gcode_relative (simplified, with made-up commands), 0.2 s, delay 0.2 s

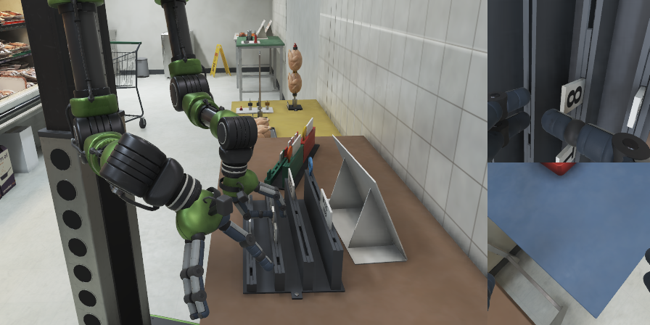R 493 -503 213, 51 -27 -82, -46 -89 0, 126, tips 0 -75 146, 12 74 147, -12 74 147. L 451 -115 109, 53 17 -83, -80 -23 -56, 12, tips 0 -12 133, 12 -41 146, -12 -41 147. Base. Camera 666 -1011 622, -27 89 -37, 96 28 -2

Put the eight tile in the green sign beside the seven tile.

T2 G91 G1 X0.3 Y-0.1 Z0.2 A0.0 B0.0 C0.0 S11.9
